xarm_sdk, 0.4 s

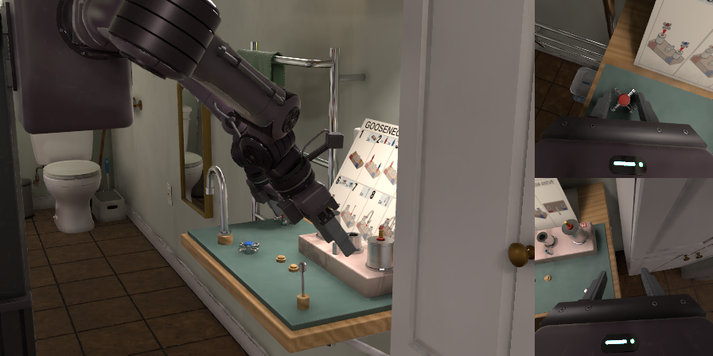R 400 -318 168, 57 -6 -82, -10 -100 0, 61. L 578 247 40, 52 13 -84, 25 -97 0, 45. Base. Camera -127 -1214 522, 40 89 -23, 91 -41 -1
right.set_servo_cartesian([399.6, -317.9, 168.5, 179.7, -34.7, -5.4])
right.set_gripper_position(475)
left.set_servo_cartesian([578.2, 246.6, 39.9, 180.0, -32.6, 14.5])
left.set_gripper_position(351)
base.move(0.0, 0.0, 0.0)

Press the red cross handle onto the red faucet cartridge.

right.set_servo_cartesian([399.8, -317.9, 168.5, 179.7, -34.7, -5.4])
left.set_servo_cartesian([579.0, 246.0, 39.2, 180.1, -32.6, 14.4])
left.set_gripper_position(0)
base.move(0.0, -0.1, 0.0)
